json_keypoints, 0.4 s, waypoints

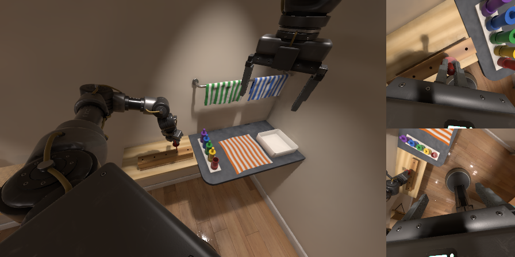R 453 56 618, 0 0 -100, 0 -100 0, 110. L 489 432 170, 25 3 -97, 17 -99 1, 15. Base. Head 35 44. Camera 118 47 780, 60 41 -69, 57 -82 0
{"right": {"points": [453.4, 56.0, 738.0, 453.4, 121.0, 618.0, 453.4, -9.0, 618.0]}, "left": {"points": [459.5, 427.6, 286.6, 492.0, 414.5, 170.6, 486.1, 448.7, 170.2]}, "base": [0.0, 0.0, 0.000], "head": [0.603, 0.761]}

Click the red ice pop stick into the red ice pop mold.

{"right": {"points": [453.7, 56.0, 737.9, 453.7, 121.0, 617.9, 453.7, -9.0, 618.0]}, "left": {"points": [472.8, 378.8, 314.4, 503.1, 373.0, 198.0, 500.3, 392.8, 198.0]}}
